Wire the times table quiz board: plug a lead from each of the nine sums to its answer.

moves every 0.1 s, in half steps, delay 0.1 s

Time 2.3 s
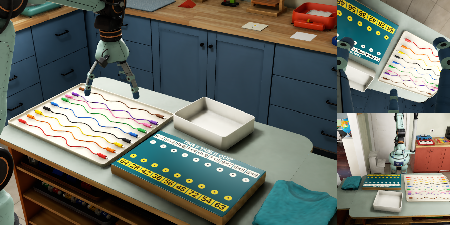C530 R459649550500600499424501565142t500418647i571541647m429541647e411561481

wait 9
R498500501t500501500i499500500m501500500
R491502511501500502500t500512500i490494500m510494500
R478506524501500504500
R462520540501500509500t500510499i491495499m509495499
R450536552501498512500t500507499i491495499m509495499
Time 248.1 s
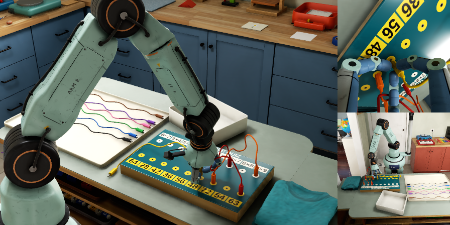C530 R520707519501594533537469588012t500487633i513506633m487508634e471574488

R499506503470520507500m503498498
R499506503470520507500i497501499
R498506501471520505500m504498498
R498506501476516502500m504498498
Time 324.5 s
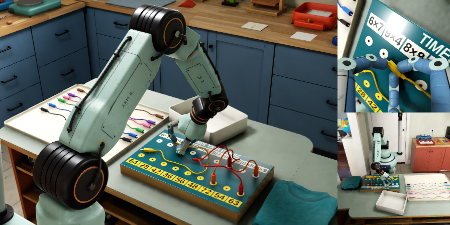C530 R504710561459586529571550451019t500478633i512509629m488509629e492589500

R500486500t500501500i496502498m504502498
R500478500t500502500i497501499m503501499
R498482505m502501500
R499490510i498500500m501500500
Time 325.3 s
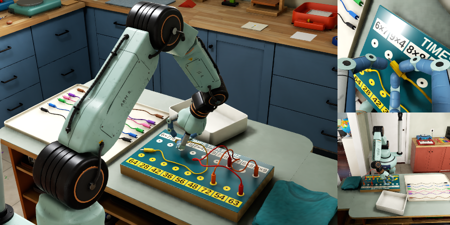C530 R504706562459586529571550450020t500480633i513511631m487511631e490587499

Ri502499501m498499501
Ri503499501m497499501
Ri503500501m497500501
hold
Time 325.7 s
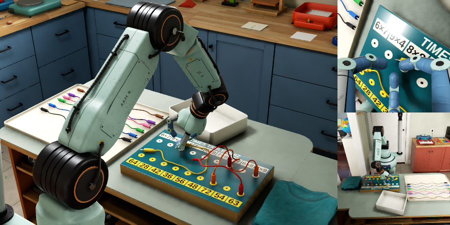C530 R504706562459586529571550450022t500480633i516510632m484510632e490587499

hold
R502502504499488498500
R506502506499472498500
R509504511499458498500
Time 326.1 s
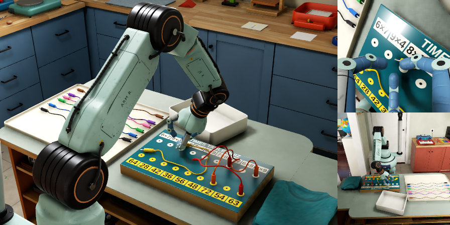C530 R505706562458587526574550455024t500480633i517510632m483510632e491588499

R509504513500448500500
R508504510501454502500
R506504506501468502500
R502502504500484500500
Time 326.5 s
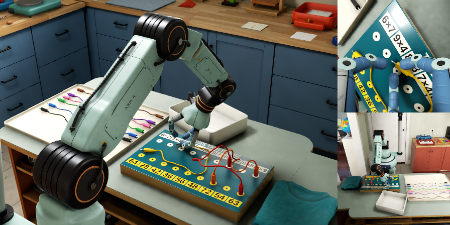C530 R506707564451587510585550482024t500480633i517510632m483510632e494595505

hold
hold
hold
R504500498500498500500
R507502496
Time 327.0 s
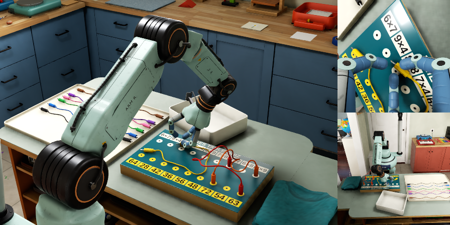C530 R506707564451587508586550486024t500480633i517510632m483510632e494597506

R507506496501498502500
R507506496
R509506495500498500500
R509506495
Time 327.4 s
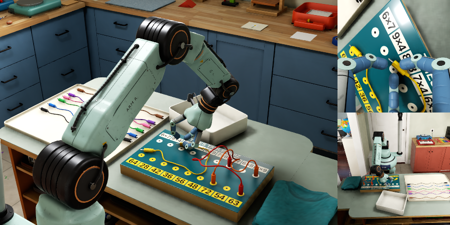C530 R508708563450586508585551488024t500480633i517510632m483510632e495598506

R506508499
R501508502
R500508500
R500506500
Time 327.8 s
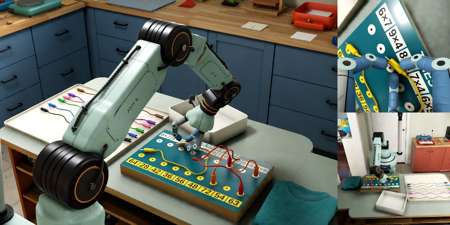C530 R509709563450586507586550488024t500480633i517510632m483510632e496600506

R500506500
R500508500
R500508500
R500500500
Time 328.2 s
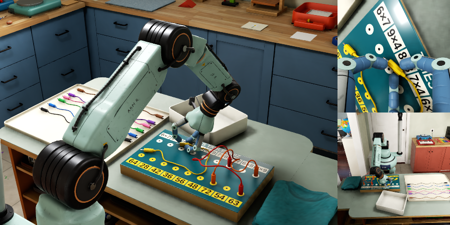C530 R509711563450586507586550488024t500480633i517510632m483510632e496601506

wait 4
Rm499500501
Rt500504500i497499500m502499501
Rt500503499i498499499m502499499
R500502500t500506497i493496496m507496496
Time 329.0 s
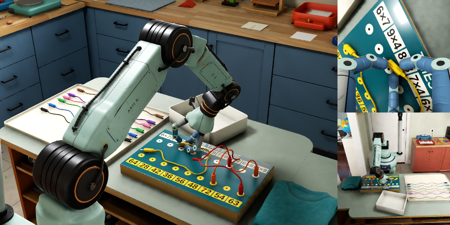C530 R509711563450586507586550488020t500482632i516509632m484509632e496601506

Rt500508495i490494493m511494493
R500502500t500509495i488493492m512493492
hold
Rt500503500i488495492m512495492
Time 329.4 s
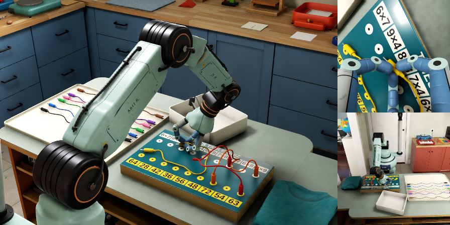C530 R509711563450586507586550488009t500490627i513506630m487506630e496601506

Rt500500502i487496491m513496491
Rt500499504
R498496501m513497491
R500492500m513498491
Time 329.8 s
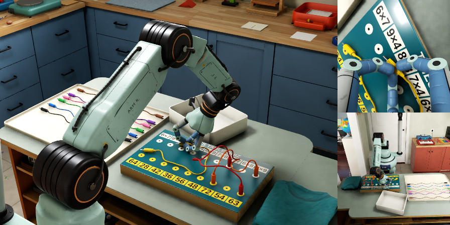C530 R509711563450586507586550488008t500491626i513506631m488505630e496601507

R500488500t500499503
R500486500t500499502i488497491m512499492
R500484500t500499501i489498492m510500493
R500484500t500498501i490498493m509501494
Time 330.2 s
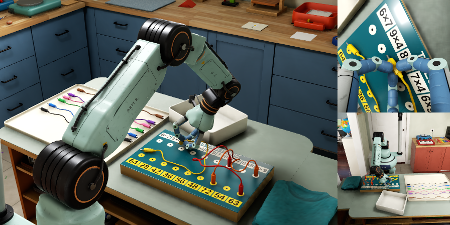C530 R509708563450586507586550488009t500489630i513506631m488505631e496599506

R500488500t500498501i491499494m509501495
Ri491498494
Rt500501500i490498493m510499494
Ri489497492m511499493
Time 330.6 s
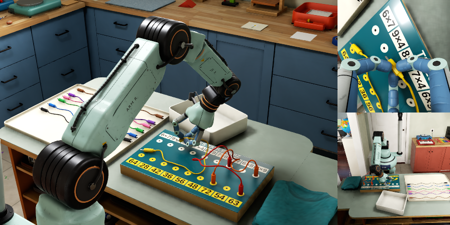C530 R509706563450586507586550488011t500487630i512506630m488506630e495598505

hold
R500494500
R499486498
R498468496496502500500i489498492
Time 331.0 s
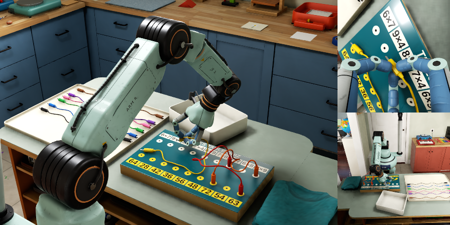C530 R509705563450586507586550488011t500488631i512506630m488506630e495598505

R499448494490508499500
R501428490479518495500
R502412487468526495500
R507402487459532493500i488498492
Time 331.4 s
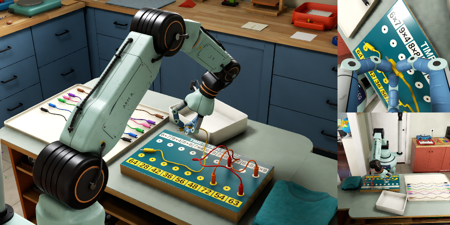C530 R509692561453588502585546474011t500488631i512507630m488507630e492592502

R515400485454538491500
R529410477449544487500
R544434469450544484500
R565462460451542481500
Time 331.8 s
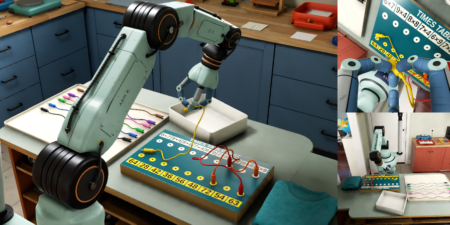C530 R514672556459590484574523437011t500488631i512507630m488507630e488587500

R580486454452542479500
R590502448453542476500t500500501
R593510444453542473500
R585524447456542470500
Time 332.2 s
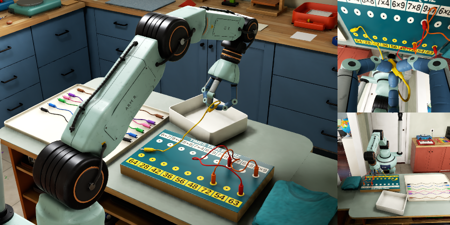C530 R532669545466587465550485415011t500488631i512507630m488507630e495595503

R578538450457540467500i489499493m510499494
R563556456456538465500
R548570462456538462500t500505496i491495495m509495495
R533578468465532465500
